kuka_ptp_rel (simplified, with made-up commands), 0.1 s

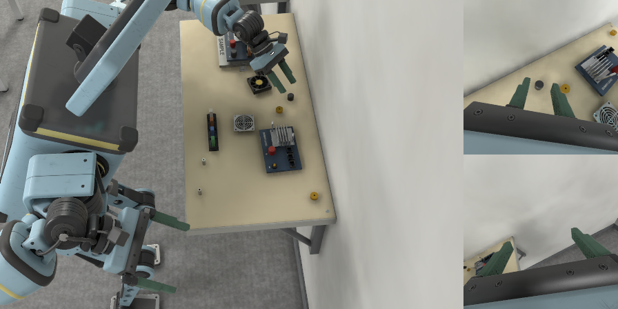R joints 115 132 -35 144 105 -65 -137, 289 -451 342, 85 -15 -51, -25 -96 -13, 110. L joints 96 57 -71 105 -102 47 1, 602 215 52, 51 -50 -70, -70 -71 0, 40. Torso joints 386. Base. Camera 386 -881 1272, 2 57 -82, 100 -8 -3

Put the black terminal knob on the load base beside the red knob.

L: PTP_REL {A1 -0.66, A2 -0.94, A3 -0.27, A4 -1.05, A5 -0.70, A6 -0.69, A7 -0.17}
